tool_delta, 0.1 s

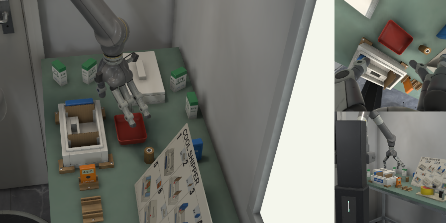R -116 1243 1341, 1 100 -2, 69 -2 -73, 108, tips 0 -67 176, 30 125 157, 0 64 178, -30 125 157. Base. Camera 1394, 3 69 72, 100 -4 0

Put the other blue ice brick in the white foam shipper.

R512526501499500527501t500500499i500500500m500500500r500500501 B500500500
